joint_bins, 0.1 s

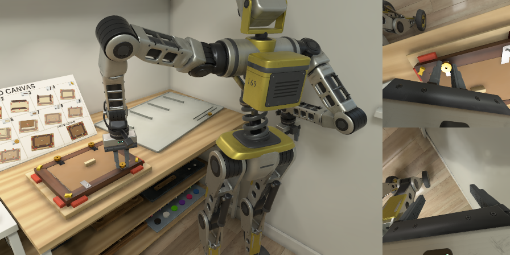R joints -52 12 5 135 0 -85 0, 113 -308 -16, -1 -20 -98, 11 -97 20, 110. L joints 46 120 -109 122 74 -30 5, 91 492 65, 0 0 -100, 3 100 0, 22. Torso joints 484. Base. Camera -733 581 637, 81 -35 -46, -38 -92 4

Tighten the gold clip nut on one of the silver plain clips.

128 128 128 128 128 128 128 255 118 126 134 128 128 133 87 1 128 128 128 128
